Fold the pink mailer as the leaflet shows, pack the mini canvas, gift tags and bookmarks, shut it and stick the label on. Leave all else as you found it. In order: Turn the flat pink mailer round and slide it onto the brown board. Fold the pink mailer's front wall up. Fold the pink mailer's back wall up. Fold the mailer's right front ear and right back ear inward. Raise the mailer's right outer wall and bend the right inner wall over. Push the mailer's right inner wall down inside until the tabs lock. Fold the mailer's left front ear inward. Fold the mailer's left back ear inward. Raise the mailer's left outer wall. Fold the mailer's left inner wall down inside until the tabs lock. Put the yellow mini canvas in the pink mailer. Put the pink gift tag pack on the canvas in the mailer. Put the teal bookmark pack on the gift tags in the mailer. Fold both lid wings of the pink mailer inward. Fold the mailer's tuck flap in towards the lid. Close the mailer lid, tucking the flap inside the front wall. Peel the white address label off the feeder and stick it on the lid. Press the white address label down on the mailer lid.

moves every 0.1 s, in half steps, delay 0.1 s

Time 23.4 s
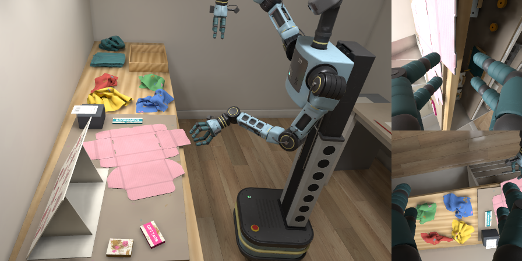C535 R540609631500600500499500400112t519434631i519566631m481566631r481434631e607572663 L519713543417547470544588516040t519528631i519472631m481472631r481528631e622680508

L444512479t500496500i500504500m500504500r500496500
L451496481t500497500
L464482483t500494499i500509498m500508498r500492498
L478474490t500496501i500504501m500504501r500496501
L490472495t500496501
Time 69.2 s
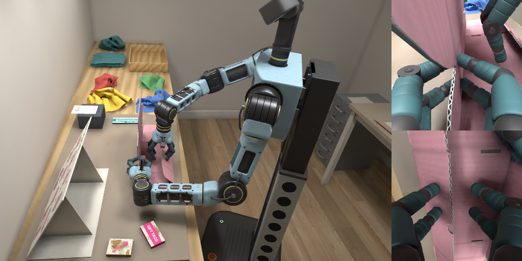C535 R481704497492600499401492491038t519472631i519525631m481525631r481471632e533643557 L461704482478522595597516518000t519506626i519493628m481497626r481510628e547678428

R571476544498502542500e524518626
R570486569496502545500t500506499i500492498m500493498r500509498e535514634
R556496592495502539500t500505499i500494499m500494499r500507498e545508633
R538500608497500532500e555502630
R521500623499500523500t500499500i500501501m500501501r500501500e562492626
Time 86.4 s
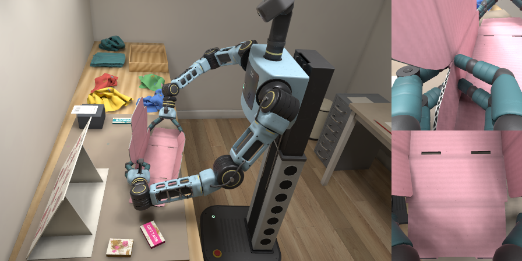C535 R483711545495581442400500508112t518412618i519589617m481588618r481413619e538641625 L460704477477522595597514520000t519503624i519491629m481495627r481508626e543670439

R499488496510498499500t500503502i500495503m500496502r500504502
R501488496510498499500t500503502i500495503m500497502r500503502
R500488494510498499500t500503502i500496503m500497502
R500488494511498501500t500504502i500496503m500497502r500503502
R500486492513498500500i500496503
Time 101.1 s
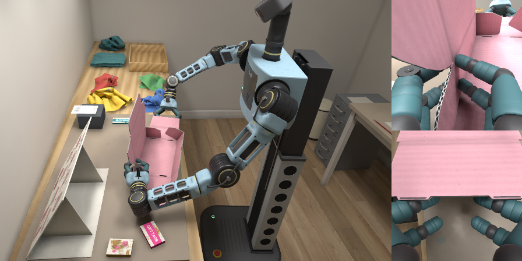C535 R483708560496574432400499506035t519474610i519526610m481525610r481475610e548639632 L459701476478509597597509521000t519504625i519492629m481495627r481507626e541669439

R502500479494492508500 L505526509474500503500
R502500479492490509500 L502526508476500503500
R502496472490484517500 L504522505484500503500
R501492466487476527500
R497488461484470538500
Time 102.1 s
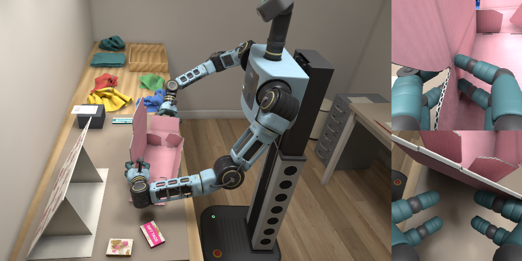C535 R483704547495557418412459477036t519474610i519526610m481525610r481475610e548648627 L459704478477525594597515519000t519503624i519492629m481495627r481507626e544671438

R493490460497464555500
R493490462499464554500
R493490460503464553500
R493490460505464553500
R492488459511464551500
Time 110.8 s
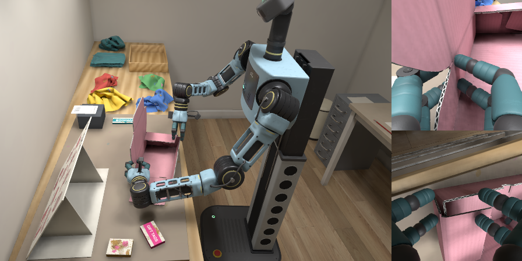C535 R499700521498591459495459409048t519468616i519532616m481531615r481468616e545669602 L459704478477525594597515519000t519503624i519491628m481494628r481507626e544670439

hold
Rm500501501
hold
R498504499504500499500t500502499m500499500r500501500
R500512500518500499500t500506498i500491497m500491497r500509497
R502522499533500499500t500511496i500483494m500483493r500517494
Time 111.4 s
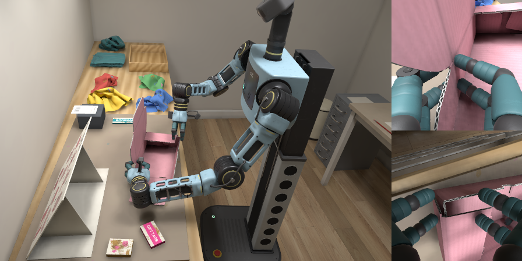C535 R499700521498591460495460409047t519468616i519532616m481531615r481468616e545669601 L459704478477525594597515519000t519503624i519491628m481494628r481507626e544670439

R500528500543500498500t500516492i500475487m500475486r500525487
R492530502547502497500t500516491i500477485m500475484r500526484
R480530502549502496500t500492502i500510502m500505501r500495500
R471530500549500496500t500490501i500516504m500510502r500494498
R471538502553500495500m500513505r500493499
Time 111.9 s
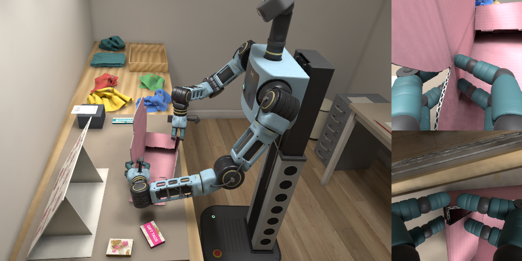C535 R499704522499599485494485401007t519485608i519508604m481516605r481479611e537668593 L460704478477525594597515520000t519503624i519491628m481494628r481507626e544670439

R476540505551500496500t500497499i500512503m500512506r500496498
Ri500513506m500510507r500498499
R477538507524504495500i500516508m500511508r500499500
R489506499498500499500t500501499i500517508r500500499 L489508499499500498500
Ri500518509
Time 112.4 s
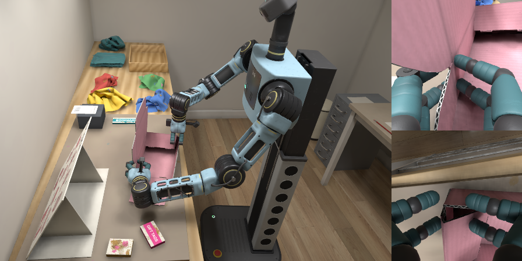C535 R498705523499600509497509400027t519474610i519517603m481522606r481475610e530665584 L460704478477525594597516520000t519503624i519491629m481493628r481506626e543670439

Ri500519509m500511508r500501500
Rm500510506
Ri500513505m500508504
Rm500505502
Rt500499501i500512504m500505501r500501500
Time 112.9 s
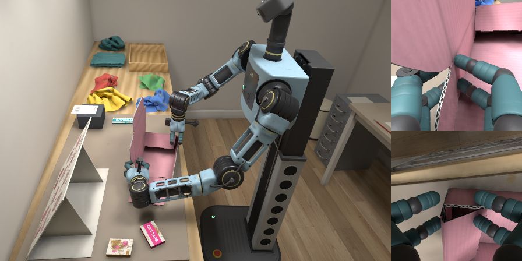C535 R497704522498600505499505400035t519475609i519527611m481529613r481474610e531665586 L459704478477525594597515520000t519503624i519491628m481494628r481507627e544670439

R496510499493506506500i500511503m500503500r500501500 L498510501
R498512501483508513500i500510502m500503499 L498514501r500470478
R501512502475508522500m500502498 L498516501
R501510502472508525500i500508500m500501498 L498518501
R499506502475504528500i500507499m500501498
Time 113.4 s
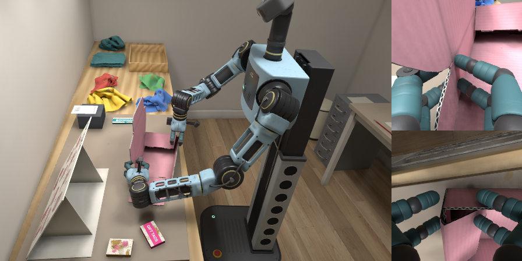C535 R497705522492600498496497400039t519474610i519529613m481529613r481474610e534667590 L459704478477525594597515520000t519503624i519491629m481494628r481507627e543670439

R498504501475500530500i500505498m500501498
R496502499479496533500i500503498m500501498
R496502499480494533500i500498497m500501498r500500499
R496502499486496525500i500498497m500501498
Ri500498498
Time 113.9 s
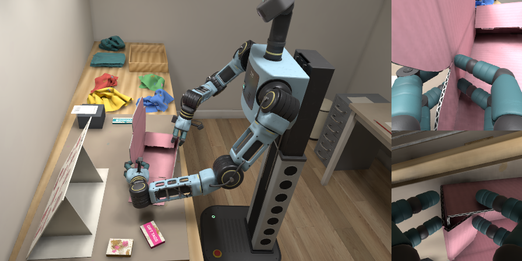C535 R497705522471594481499480402038t519474610i519528612m481527611r481475610e543668601 L459704478477525594597515520000t519503624i519491629m481494628r481507627e543670439

hold
Rm500502499
hold
Rr500499500
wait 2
R496504499m500503500
hold
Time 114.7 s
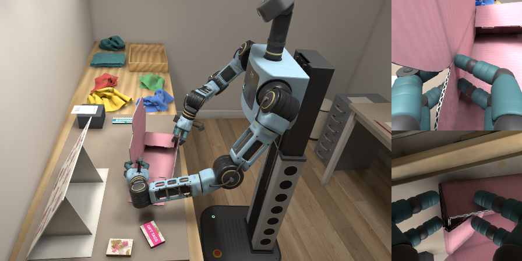C535 R496705522465591478501476403036t519474610i519526610m481525609r481474610e545668603 L459704478477525594597515520000t519503624i519491629m481494628r481507627e543670439

hold
hold
R494500500501498502500
R490498503499494504500m500504501
R487496504
R484498503501496502500r500499501
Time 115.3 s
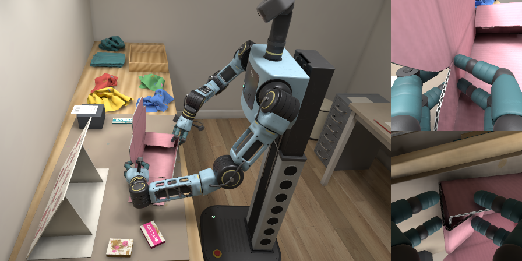C535 R496705522464590477503476403036t519474610i519526610m481525610r481474610e545668604 L459704478477525594597515520000t519503624i519491629m481494628r481507627e543670439

R484500501
R481502499502500499500
R481502499504500499500
R483502499r500501499
hold
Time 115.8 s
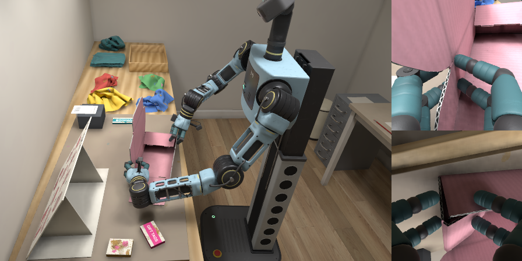C535 R493705523464591477504477403035t519474610i519526610m481526610r481473611e543667604 L459704478477525594597515520000t519503624i519491629m481494628r481507627e543670439

Rm500503500
hold
hold
R496508499512504490500
R498510501522508483500r500501499
R498514501532508474500
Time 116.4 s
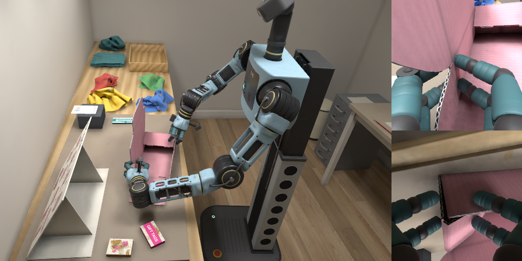C535 R492705523467593483502482402035t519474610i519525610m481526610r481474610e541667600 L459704478477525594597515520000t519503624i519491629m481494628r481507627e543670439

R500514500535508469500
R501514502534506465500
R502514501531506464500i500501501m500503500
R502516501531504464500
R502518501529504464500
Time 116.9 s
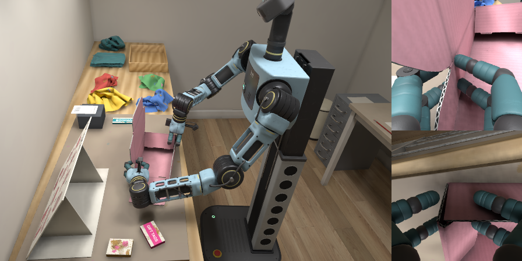C535 R494708524489599506496506400035t519474610i519526610m481526610r481475609e533666587 L459704478477525594597515520000t519503624i519491629m481494628r481507627e543670439

R500514500519502473500
hold
hold
R498504501r500500501
hold
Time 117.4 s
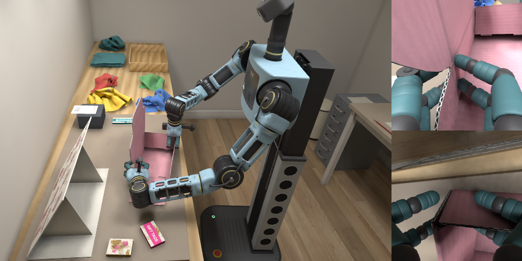C535 R494709524500599514496514401036t519474610i519526610m481525610r481475610e530665582 L459704478477525594597515520000t519503624i519491629m481494628r481507627e543670439

hold
R498506501496500499500t500503499i500497499m500501500
R499508502487500500500t500504499m500501500
R497510505484500501500i500497499m500500501 L500518500
R498510507482500501500t500505500i500497499m500500501
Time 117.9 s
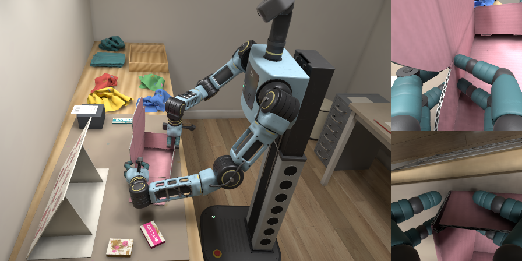C535 R494710524500600509496509400031t519478609i519524610m481525610r481475610e531666584 L459704478477525594597515520000t519503624i519491629m481494628r481507627e543670439

R498510507484500501500t500505500i500494499m500500501
R498512507485500500500t500505500m500500499r500499500
R497514505t500505500i500495500m500500499
R497516505t500505500i500495500m500499500
R497520505t500505500i500495500m500501501
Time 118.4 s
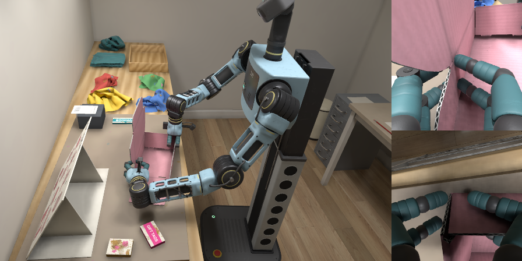C535 R494712525500600500497500400017t519485609i519518609m481525609r481474610e534667589 L459704478477525594597515520000t519503624i519491629m481494628r481507627e543670439

R499524504t500505500i500495500m500501501
R499532502t500505500i500495500
R499534502t500505500i500495500
R497528503t500505500i500495500
R496516501t500505500i500495500
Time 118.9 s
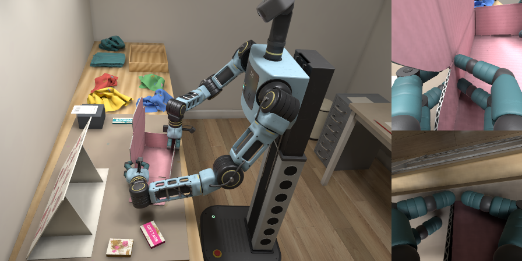C535 R495717525500600500497500400004t519492609i519512609m481525609r481474610e535668589 L459704478477525594597515520000t519503624i519491629m481494628r481507627e543670439

Ri500495500
Ri500495500
R497510503501502498500t500501499i500499499m500498500r500502499
Ri500498498m500497500r500503499
Rt500502498m500496500r500503498
R497508503
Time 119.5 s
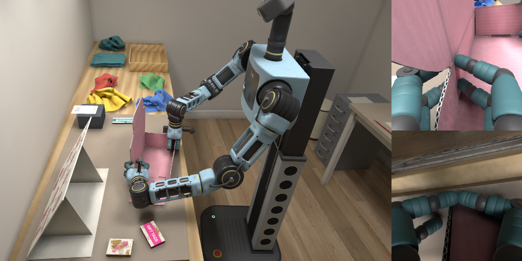C535 R495717525499600500497499400000t519495609i519508610m481523607r481475610e536668589 L459704478477525594597515520000t519503624i519491629m481494628r481507627e543670439

R496504501t500502499r500502499
R496502499r500501500
hold
R496506501t500502499i500497498
R496514501
R496520501
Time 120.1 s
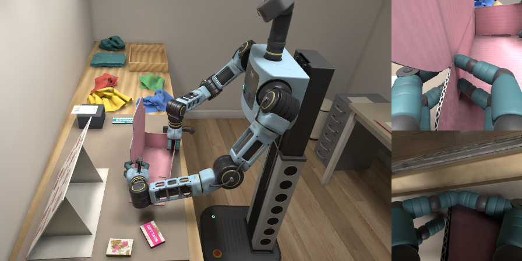C535 R495717525499600500497500400000t519495609i519508609m481521607r481477609e535668589 L459704478477525594597515520000t519503624i519491629m481494628r481507627e543670439

R496520501i500498498
R497518503
Rt500505496i500493495m500494499r500506497 L498518501
Rt500510492i500485488m500486493r500515491
Rt500513488i500480481m500480487r500520485
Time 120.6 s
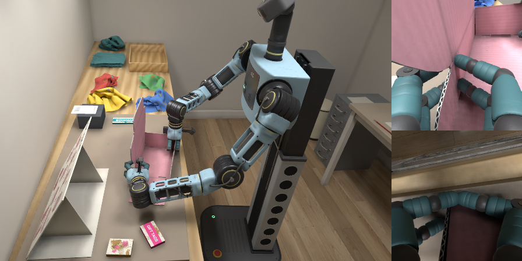C535 R495718525499600500497500400000t519497608i519507608m481517605r481482606e536668589 L459704478477525594597515520000t519503624i519491629m481494628r481507627e543670439

Rm500484489r500516488
Rt500513489i500480482m500488492
Rm500490493
hold
R497518503t500512491i500482485m500493495r500511492
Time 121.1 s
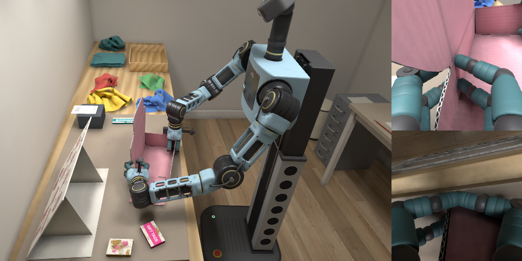C535 R495718525499600501496501400000t519497608i519507607m481510603r481484605e535668588 L459704478477525594597515520000t519503624i519491629m481494628r481507627e543670439

R497524503t500510493i500484488m500495497r500508494
R497528503t500509494i500486491m500497499r500506496
Rt500508495i500487492m500498500r500505497
Rt500507496i500488493m500499500r500504498
Ri500489494
Rm500499500r500503498
Ri500490494m500500501
Rt500506496
Rt500506497i500490495
Ri500491495m500501501r500502499
R497530503t500505498i500492497m500502502r500501500
Ri500493497m500503502r500499500
Rt500504499
Ri500494498m500503502r500499500
hold
Rm500503502
hold
Rr500499501
hold
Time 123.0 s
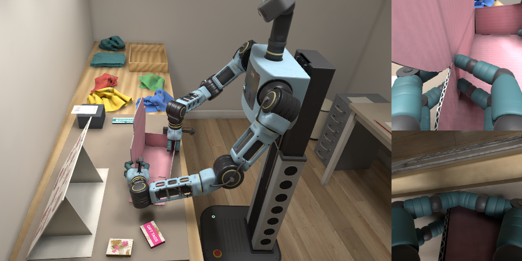C535 R495718525499600500497500400000t519497608i519507607m481513604r481481607e535668588 L459704478477525594597516520000t519503624i519491629m481494628r481507627e543670439

Rm500503503
Rt500501500i500495499
R497532503
hold
hold
Rt500502500
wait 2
R497522505t500501500
R497514505t500497501i500500501r500501501
R497504505t500486502i500512502m500509504r500497502
R497490505t500488501i500510501m500504504r500503502
R497452503t500486501i500518501m500512505r500495502
R494414502i500512500m500507504r500500501
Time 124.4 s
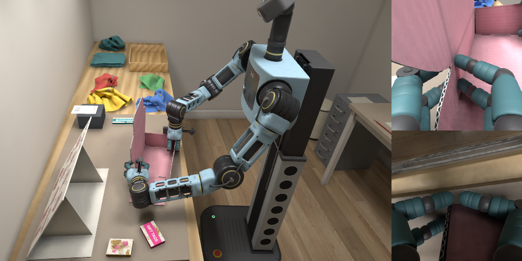C535 R495717525500600501496501400014t519485609i519515609m481517607r481481609e535668589 L459704478477525594597515520000t519503624i519491629m481494628r481507627e543670439

R488390503t500490502i500516501m500512504r500493502e465468508
R478390511t500494500i500511500m500507501r500496500e449448519
R455410524t500486509i500522509m500520509r500484510e439432528
R431434535t500495504i500511504m500508503r500496502e443426531
R419454544t500488512i500521514m500516513r500485514e454436528
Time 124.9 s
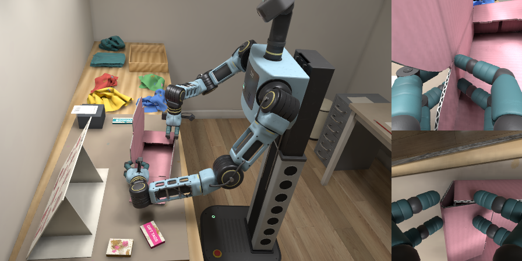C535 R490697527499600500496500400044t519470614i519530614m481532615r481471614e525658593 L459704478477525594597515520000t519503624i519491629m481494628r481507627e543670439

R420470548t500485516i500513515m500511514r500487515
R444492544i500510513m500509512r500488514
R468516534i500505508m500506508r500491508
R488532522i500502505m500503504
R495538512i500501504m500502503
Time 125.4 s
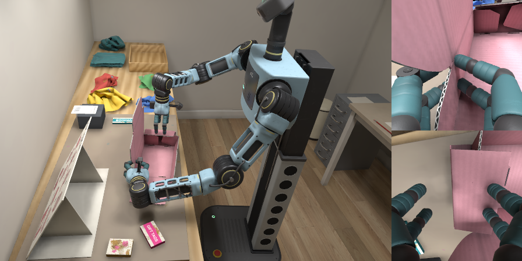C535 R479693535500600499496499400077t519454631i519546629m481545629r481456629e522652596 L459704478477525594597515520000t519503624i519491629m481494628r481507627e543670439

R498536507m500498503r500499501
Ri500491503m500494503
Ri500488503m500491503
R499514502i500488502m500490502
Ri500487501m500489501
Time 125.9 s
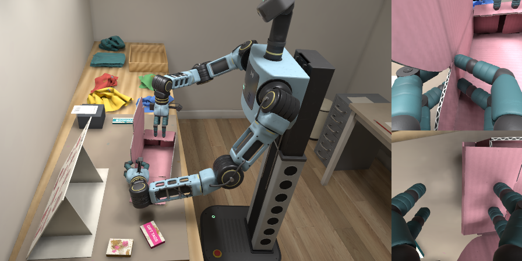C535 R478696536500600497496497400084t519454631i519554632m481553632r481453631e524653598 L459704478477525594597515520000t519503624i519491629m481494628r481507627e543670439

Ri500486501m500488501
Ri500485500m500487500
Ri500484500m500487500
R497518505i500484500m500486500
R498522507i500484500
R498526507i500484500m500487500
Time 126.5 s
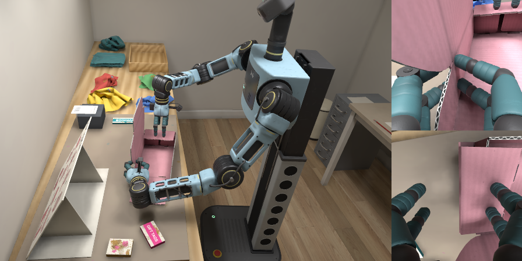C535 R478696536500600497496497400080t519454631i519549631m481549631r481453631e524653598 L459704478477525594597515520000t519503624i519491629m481494628r481507627e543670439

R498530507
R498532507i500484500
Ri500484500m500487501
R498530509i500483501m500487501
Ri500483501
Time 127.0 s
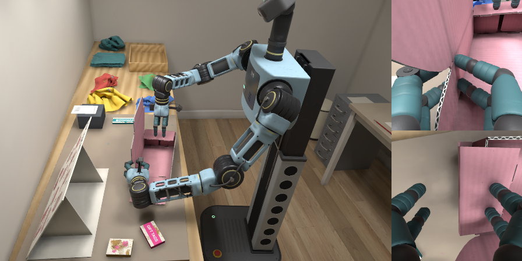C535 R478696535499600495497495400079t519454631i519549630m481548630r481453631e524653598 L459704478477525594597516520000t519503624i519491629m481494628r481507627e543670439

Ri500482501m500486502
hold
hold
R498506507506500498500i500481501
R502488506498498501500t500504497i500486498m500488498r500504497
R514486506482496503500t500506500i500486500m500486500r500510500
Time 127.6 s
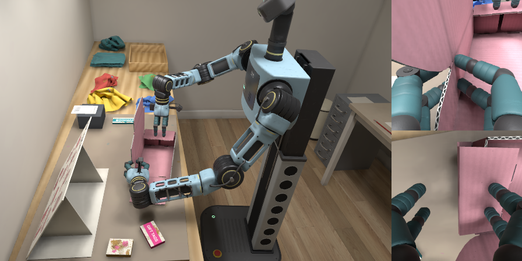C535 R478696536499600493497493400071t519454631i519541631m481542631r481454631e525653599 L459704478477525594597515520000t519503624i519491629m481494628r481507627e543670439

R528492504463496509500t500516499i500479498m500478497r500525498
R543504504450494513500t500525497i500470491m500469490r500537492
R549514504442494515500t500525494i500469488m500469487r500536488
R552518506440494516500t500518494i500476488m500476488r500527488
R552518506438494516500t500507496i500491493m500491493r500510493
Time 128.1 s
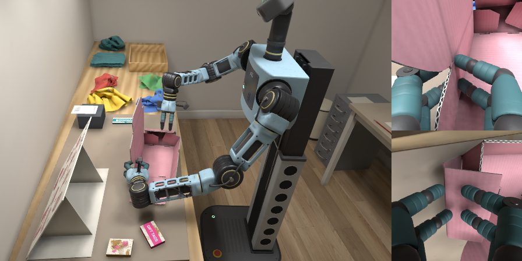C535 R485696536493593465502465406012t519481626i519509622m481509622r481491623e536656611 L458704478477525594597515520000t519503624i519491629m481495628r481507627e543670439

R552518506438494516500t500484495i500520491m500519491r500479492
R549518504440494516500t500485488i500525494m500522494
R534516503458496512500t500486487i500522495m500520494r500480493
Rt500496490
R504504499490500503500t500500497
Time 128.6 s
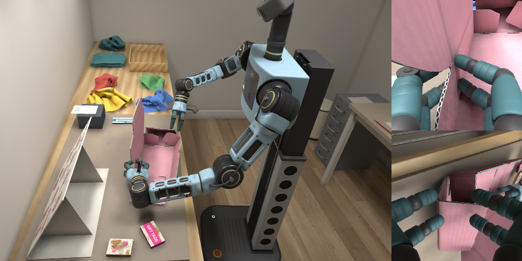C535 R495698537486571431511432428038t519473611i519526613m481527613r481473614e558654626 L459704478477525594597515520000t519503624i519491629m481495628r481507627e543670439

Rt500499501
hold
hold
R499508502485496500500
R497512505471494500500m500499500
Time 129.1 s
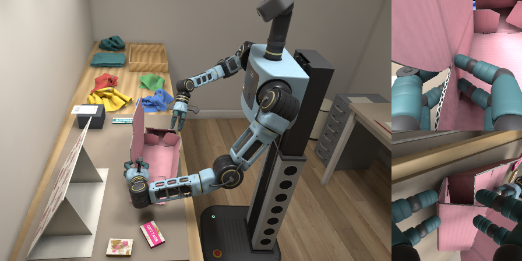C535 R495699537486570430511430429040t519472612i519528613m481528612r481472613e559654627 L458704478477525594597515520000t519503624i519491629m481495628r481507627e543670439

R494516508461494501500t500503499i500496499m500496499r500504499
R495516510456494500500t500501500i500499500m500499500r500501500
R494516508456494500500t500503499i500495498m500496498r500505498
R494516508455494503500t500501498i500499498m500500498r500501498
R492516502457494502500t500504498i500494497m500494497r500506497
